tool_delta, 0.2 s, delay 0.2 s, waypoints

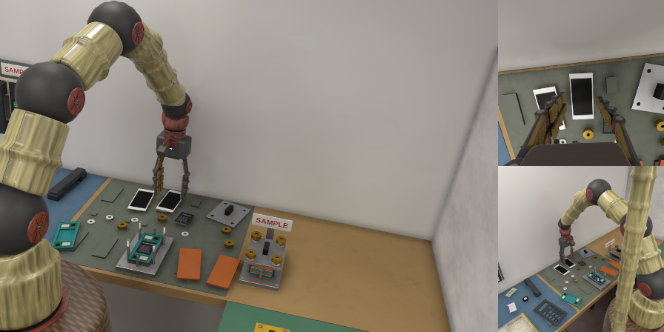R -136 835 1381, 0 100 0, 97 0 -24, 65. Base. Camera 883, 6 47 88, 99 -12 0

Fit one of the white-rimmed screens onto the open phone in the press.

R500500519 B500500500
